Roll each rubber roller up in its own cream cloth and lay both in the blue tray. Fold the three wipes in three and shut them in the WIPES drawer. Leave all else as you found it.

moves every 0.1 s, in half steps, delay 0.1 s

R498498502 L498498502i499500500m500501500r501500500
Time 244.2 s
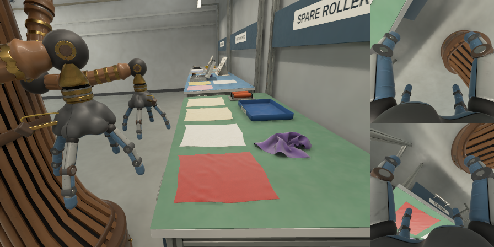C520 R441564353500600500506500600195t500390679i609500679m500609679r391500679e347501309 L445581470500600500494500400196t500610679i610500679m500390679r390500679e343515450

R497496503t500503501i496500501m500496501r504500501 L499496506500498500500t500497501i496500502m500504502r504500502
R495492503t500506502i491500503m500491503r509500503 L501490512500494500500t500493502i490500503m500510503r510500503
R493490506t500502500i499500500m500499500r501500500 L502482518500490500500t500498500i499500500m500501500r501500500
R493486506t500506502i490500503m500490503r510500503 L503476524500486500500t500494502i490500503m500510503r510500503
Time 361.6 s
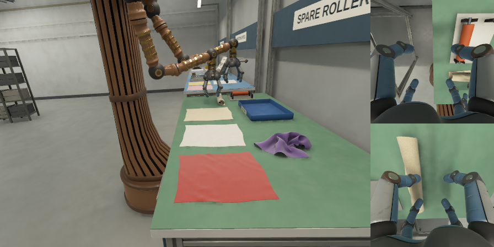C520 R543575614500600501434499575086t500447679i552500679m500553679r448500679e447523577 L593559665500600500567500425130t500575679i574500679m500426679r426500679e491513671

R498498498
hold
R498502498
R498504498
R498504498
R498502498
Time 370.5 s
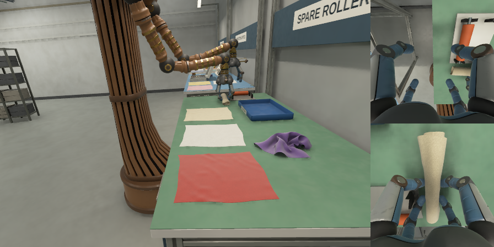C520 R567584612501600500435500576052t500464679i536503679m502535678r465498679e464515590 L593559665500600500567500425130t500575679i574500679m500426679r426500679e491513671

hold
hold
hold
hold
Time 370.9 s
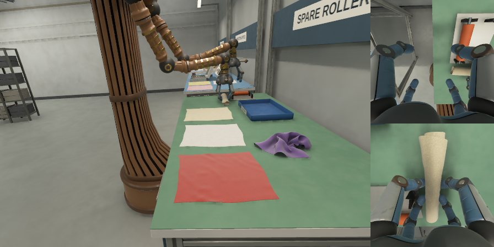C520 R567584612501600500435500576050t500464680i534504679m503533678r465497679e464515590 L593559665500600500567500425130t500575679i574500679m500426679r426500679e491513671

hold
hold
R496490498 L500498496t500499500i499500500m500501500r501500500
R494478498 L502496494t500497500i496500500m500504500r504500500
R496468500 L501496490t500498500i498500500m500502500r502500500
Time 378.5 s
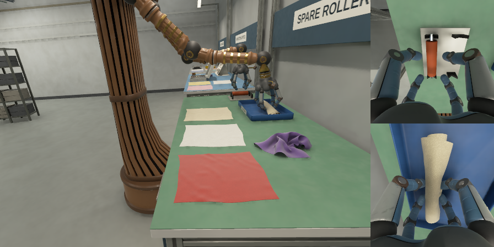C520 R618583532517598499432513572047t500465679i533507678m505532678r465496679e507495564 L602570635500600500567500425078t500549679i549500679m500451679r451500679e500506660

R496498500
hold
hold
hold
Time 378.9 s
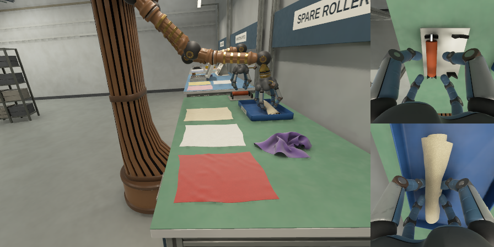C520 R618583532517598498432513572047t500465679i533507678m505532678r465496679e507495564 L602570635500600500567500425078t500549679i549500679m500451679r451500679e500506660

Ri483496493m496484493
Rt500512494i486496494m496487494r516504493
R496494500t500502497i498496498m495499498r504504497
R496492500t500500499i502496500m495503500r500504499
R496490502t500493500i510492501m495510501r493504500
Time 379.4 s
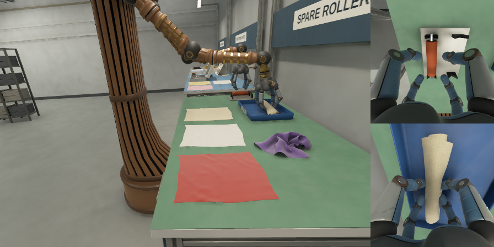C520 R618583532517598498432513572047t500465679i533507678m505532678r465497679e507495564 L602570635500600500567500425078t500549679i549500679m500451679r451500679e500506660

R496490502t500486501i517491501m494517501r485504501
Rt500484500i518492500m495518500r483503500
Rt500491500i510498500m499510500r489501500
Rt500499500i502501500m501502500r498500500
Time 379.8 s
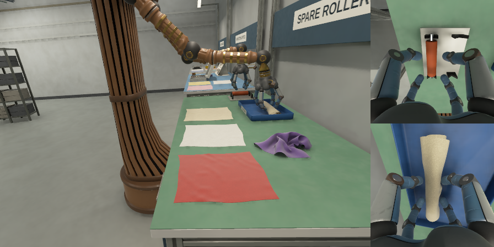C520 R618582532517598499432513572076t500452679i547499679m499547679r453501679e507496564 L602570635500600500567500425078t500549679i549500679m500451679r451500679e500506660

Rr502499500
R498494500t500501500r502499500
R498488500 L498500500
R496480502t500499500i501500500m500501500r499500500 L498504500
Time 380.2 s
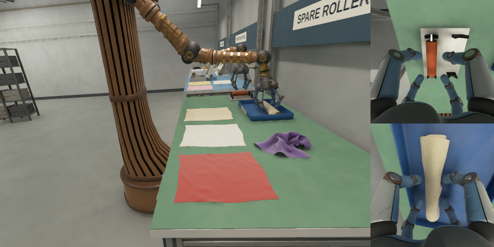C520 R618582532517599499432513572079t500451679i550500679m500550679r450500679e507496564 L602570635500600500567500425078t500549679i549500679m500451679r451500679e500506660

R494472502 L498508502
R496466500t500498500i502500500m500502500r498500500 L498508502
R494466500 L498510500
R492466500t500497500i502500500m500502500r498500500 L498512500
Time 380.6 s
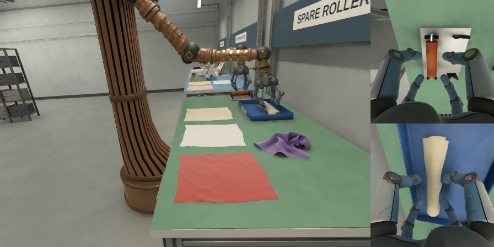C520 R618576532517598499432513572081t500450679i551500679m500551679r449500679e506496565 L602571635500600500567500425078t500549679i549500679m500451679r451500679e500506660

R490470499500504502500r498500500 L496512500
R490474499502508504500t500498500i503500500m500503500r497500500 L496512502
R486474497502510504500t500498500 L498512502
R480476495502510504500t500498500i503500500m500503500r497500500 L500512500
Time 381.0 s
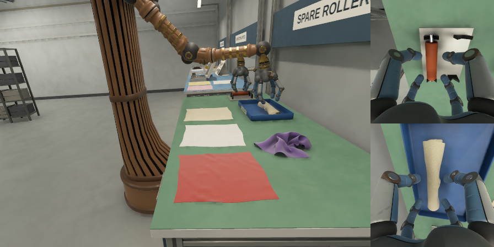C520 R616570532516599499434512574086t500447679i553500679m500553679r447500679e505497567 L602575635500600500567500425078t500549679i549500679m500451679r451500679e499506660

R473478491502510506500t500498500 L498512500
R469478490502510506500t500498500i503500500m500503500r498500500e502496506 L496512500
R465480488502510506500t500497500r498500500 L496512500
R461484488502510506500i502500500m500502500r498500500 L498510500
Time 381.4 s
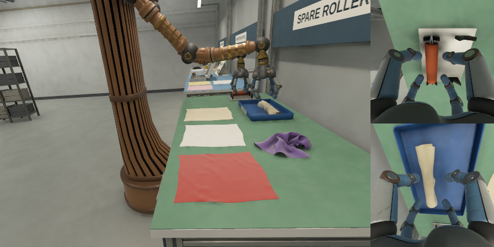C520 R611565530513599499440509580092t500444679i556500679m500556679r444500679e504498568 L602578635500600500567500425078t500549679i549500679m500451679r451500679e499506660

R459486486502510504500t500497500i503500500m500503500r497500500 L498510502
R459490488502510504500 L498510500
R467494490500508504500r498500500 L498508500
R475496491500504504500 L498504500
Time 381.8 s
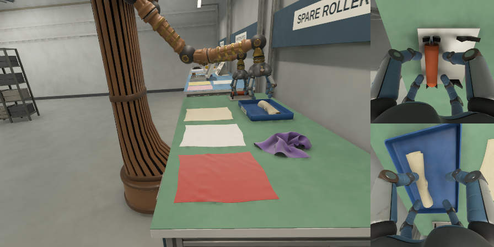C520 R604562527511599500446506584097t500441679i558500679m500558679r442500679e499501569 L602580635500600500567500425078t500549679i549500679m500451679r451500679e500506660

R486496495
R494498500500502502500
hold
R498498502500500500500
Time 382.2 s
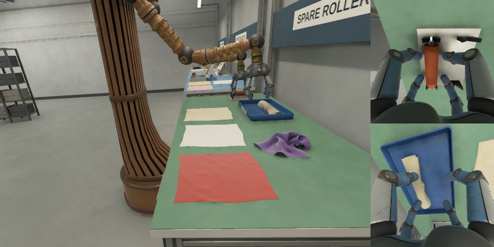C520 R600562526509600500448505585099t500441679i559500679m500559679r441500679e498502569 L602581635500600500567500425078t500549679i549500679m500451679r451500679e499506660

Lt500498500i497500500m500503500r503500500
Lt500492500i491500500m500509500r508500500
Lt500489500i488500500m500512500r512500500
Lt500489500i488500500m500512500r512500500
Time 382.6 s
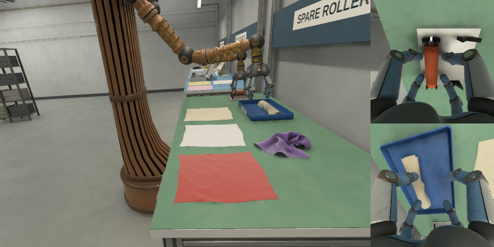C520 R600562526509600500448505585099t500441679i559500679m500559679r441500679e498502569 L602581635500600500567500425069t500544679i544500679m500456679r456500679e499506660

Lt500489500i488500500m500512500r512500500
Lt500500499i497500498m500503498r501500498
Lt500498497i491500495m500508495r506500496
Lt500493495i484500491m500516491r514500492
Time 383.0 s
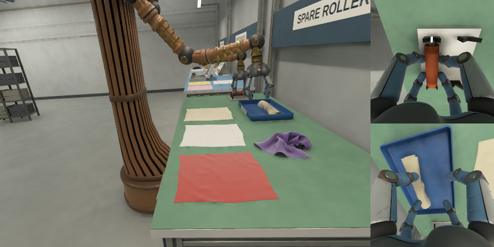C520 R600562526509600500448505585099t500441679i559500679m500559679r441500679e498502569 L602581636500600500567500425053t500536678i537500679m500463679r464500679e499506660

L498498500t500488495i481501491m500518492r518499492
Li484501493r516498493
Li485502493m498514494
Li485503493
Lm497514494
Li485504493
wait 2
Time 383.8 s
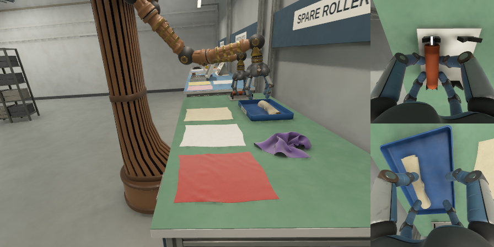C520 R600562526509600500448505585099t500441679i559500679m500559679r441500679e498502569 L602582635500600500567500425047t500534677i533499677m501467676r467501677e499506660

hold
R490496503 L498482500i485505493m496513494r515497493
R482496507500498500500t500501500i499500500m500499500r501500500 L498466500
R476496509 L498456500
R473496511500498502500 L496454500t500490495i485506493m495513494
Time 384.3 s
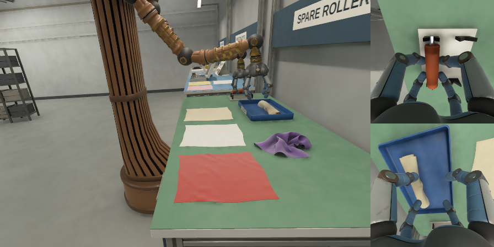C520 R598562527509600500448505585098t500441679i559500679m500559679r441500679e497503569 L602577635500600500567500425047t500534677i533499677m501467676r467501677e499506660

R469496516t500504499i495500499m500495499r506500499 L496454500500502500500
R465496518500496502500t500502500i498500500m500498500r502500500e483510511 L490456499500504500500
R459498518500496502500t500504499i496500499m500495499r505500499e477514511 L462462498500510502500
R455496520500496502500t500501500i499500500m500499500r500500501e472516507 L436468495500516502500i486507494m495513495r515496494
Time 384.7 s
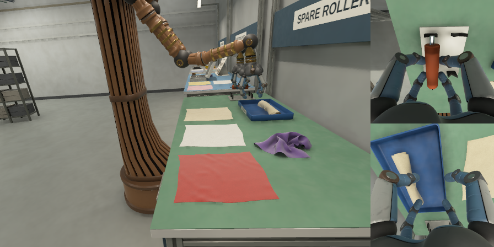C520 R591561530508600500446504584093t500444679i556500678m500556678r444500679e491507571 L600568635501600500565500424048t500534677i533499677m501467676r467501676e498507660

R453496519500496504500t500502500i496500500m500496500r504500500 L426478494500520502500
R453496521i499500501m500500501r500500501 L431488492500524502500
R455498520500498502500t500502500i497500500m500497500r504500499 L439498491500528502500
R455500520500496504500i500501500m501500500r501500500 L445500491500530502500
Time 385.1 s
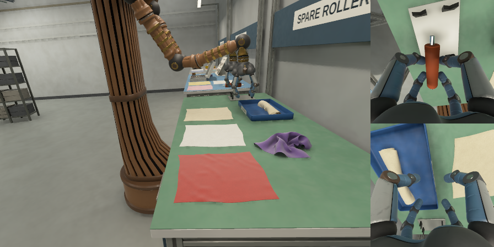C520 R581561534506600500444504583088t500446679i554500679m500554679r446500679e482512572 L585564633501600500551500414048t500534677i533500677m501467677r467501677e487513662

R455500520500496504500t500502500i496500499m500496499r505500499 L447500491500528502500i486508493m494513494r515496492
R455500520500496504500i499500500m500499500r500500501 L449498491500528502500
R455498520500496504500t500502499i496500499m500496499r504500499 L449498491500530502500
R453498521502496502500t500501501i500500501m500500501r499500501e468514500 L449498491500530500500
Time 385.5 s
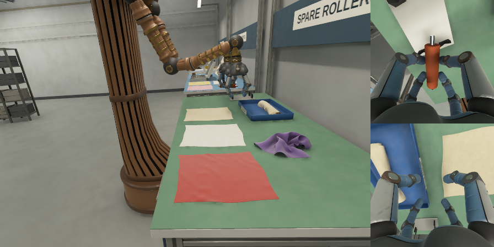C520 R571561538504600499441503581084t500448678i551500678m500551678r449500679e473517571 L574564631500600500531500405048t500534677i533500677m501467677r467501676e479518663

R453500521502496502500t500502500i497500500m500497500r504500499 L451500491500530500500t500489495i486509494m493512495r515495493
R453500521t500500501i500500501m500500501r500500501 L451500491500530502500
R455500520500498502500t500502499i497500499m500497499r503500499 L455500488500528502500
R455502518500496502500t500502500i499500500m500499500r500500501 L457500488500528500500
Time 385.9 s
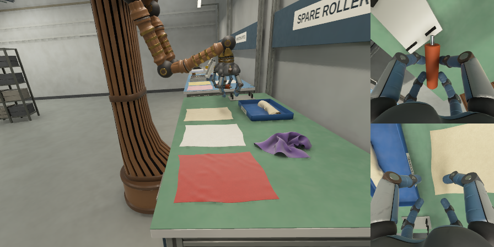C520 R561561543504600500440503580081t500449679i550500679m500550679r451500679e463521569 L564564629500600500508500400048t500534677i534500677m501467677r467501676e470521665

R455502518t500503499i496500499m500496499r504500499 L457500488500528500500
R455502520502498504500t500501501i499500501m500499501r500500501 L459500488500530502500
R453502521502496504500t500501500i498500500m500497500r504500499 L461500488500530502500
R453504521t500505499i494500499m500493499r508500498 L463500488500528500500
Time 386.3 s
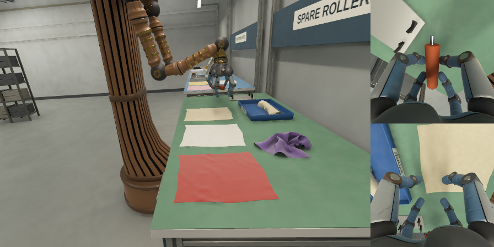C520 R552561547502600500438502578076t500452679i547500678m500547679r453500679e453524564 L555565626500600500485500401048t500534677i534500677m501467677r467501676e463523666

R455504520500498502500t500501500i500500501m500500501r499500500 L465502488500528500500i486510494m492512495r516495493
R455504520500498502500t500501501i500500501m500501501r498500501 L467504488500530500500
R455504518502496502500t500499501i502500501m500503501 L471502488500530500500
R455506518502496502500i499500500m500500499r499500500 L475504487500528502500
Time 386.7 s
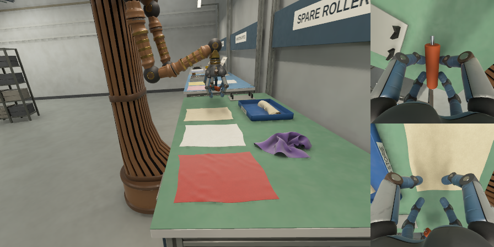C520 R542562552502600499436502577073t500453679i546500679m500546679r454500679e443526556 L548566623500600500464500407048t500534677i534500677m501467677r467501676e458525666

R457506518t500501500i499500500m500499500r501500500 L479504489500526502500
R463504518502498502500m500499500 L483504489498524500500
R467504516t500501500 L485502491498520500500t500488494m491511495r516494493
R471504512500498502500 L488502493500516500500
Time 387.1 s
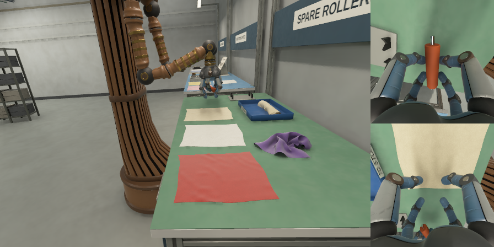C520 R533564555501600500434501576071t500454679i545500679m500545679r454500679e435527548 L544567620500600500446500416048t500534677i534500677m501467677r467501676e455525666

R477502511 L492502492500514500500
R482500509 L496500494500510500500
R490500505 L498498498500506500500
hold
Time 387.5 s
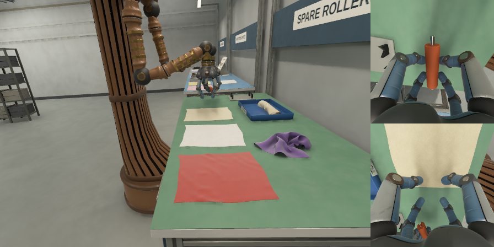C520 R529564557500600500434500575071t500455679i545500679m500545679r455500679e431527544 L543568619500600500438500421048t500534676i534500677m501467677r467501676e454525666

hold
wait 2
Lm490511495
B500495500
B500485500
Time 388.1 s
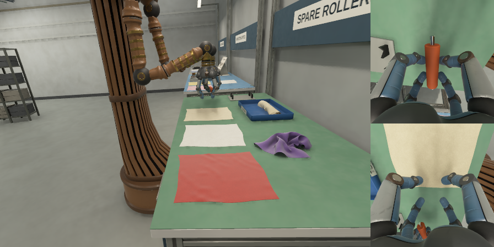C520 R529564557500600500434500575071t500455679i545500679m500545679r455500679e431527544 L543568619500600500438500422048t500534676i534500677m501467677r467501676e454525666

B500475500
B500465500
B500456500
B500449501
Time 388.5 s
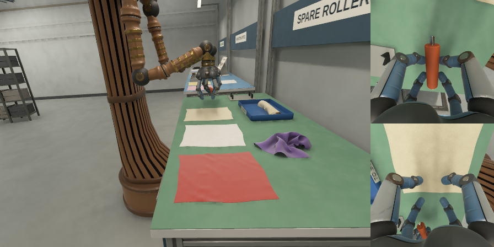C520 R529564550500600499434500575071t500455679i545500679m500545679r455500679e430527534 L542568612500600500438499421048t500534676i533500677m501467677r467501676e454525656

B500445501
B500442500
B500440500
B500440500
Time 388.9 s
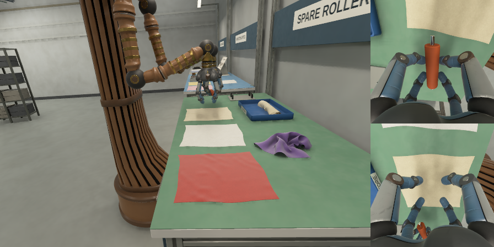C520 R527564524500600500434500575071t500455679i545500679m500545679r455500679e429527510 L541568585500600500438500421048t500534676i533500677m501467677r467501676e452525633

B500441500
B500445500
B500451500
B500458500
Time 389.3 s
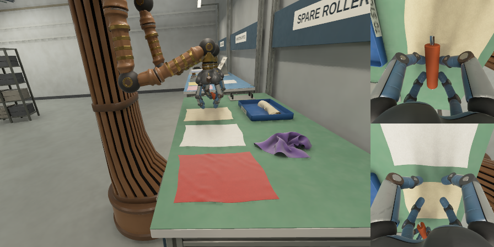C520 R526565498500600500434500575071t500455679i545500679m500545679r455500679e428527484 L540568559500600500438500421048t500534676i533500677m501467677r467501676e451525607

B500467500
B500476500
B500486500
hold
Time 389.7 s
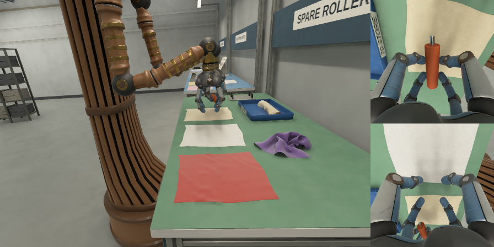C520 R525565482500600500434500575071t500455679i545500679m500545679r455500679e427527469 L539568544500600500438500421048t500534676i533500677m501467677r467501676e450525592

hold
hold
hold
hold
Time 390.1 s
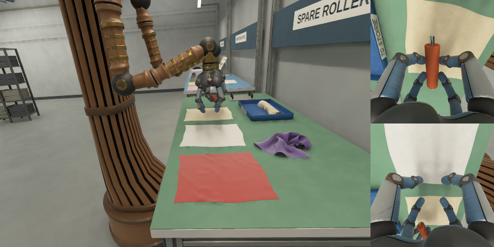C520 R525564482500600500434500575071t500455679i545500679m500545679r455500679e427527468 L539568544500600500438500421048t500534676i533500677m501467677r467501676e450525591

hold
hold
hold
hold
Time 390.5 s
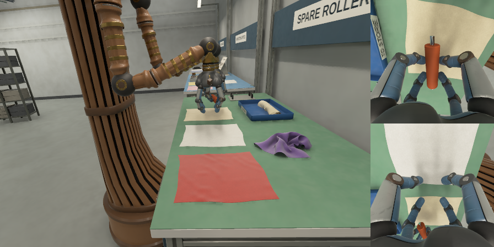C520 R525564481500600500434500575071t500455679i545500679m500545679r455500679e427527468 L539568543500600500438500421048t500534676i533500677m501467677r467501676e451525591

R492498502 L488498499500502500500
R486500501 L478500495500504500500
R480502499 L468502494500506500500
R478502499 L462506492500508500500
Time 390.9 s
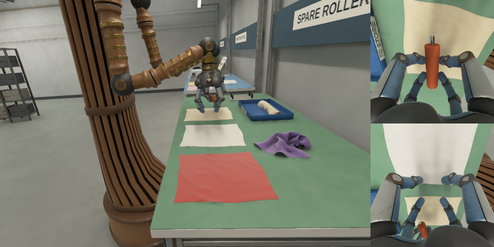C520 R524565482500600500434500575071t500455679i545500679m500545679r455500679e426527467 L537568543499600500437500422048t500534676i533500677m501467677r467501676e449526591

R476502501 L459510490500508500500
R474502501 L461512490500508498500
R474502501 L464514492500508500500
R474502501 L466516494500508500500
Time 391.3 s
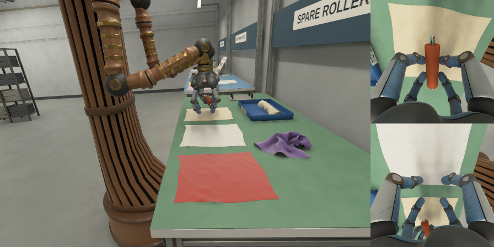C520 R519565482500600500434500575071t500455679i545500679m500545679r455500679e421526462 L529571541500600500433500426048t500534676i533500677m501467677r467501676e442527592

R474502501 L470518496500508500500
R472502501 L472520495498508500500
R474502501 L474522497498508500500
R474502499 L476522499500506500500
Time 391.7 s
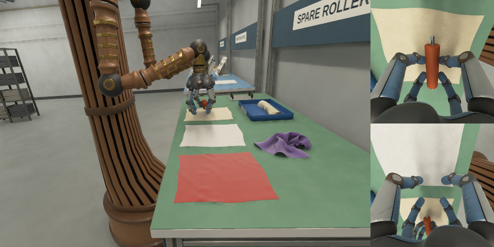C520 R514566482500600500434500575071t500455679i545500679m500545679r455500679e417525457 L522575539500600500428500430048t500534676i533500677m501467677r467501676e436527593

R474502499 L480524499
R476502501 L482528499500502500500
R482500503 L488526499
R486500501 L492518500
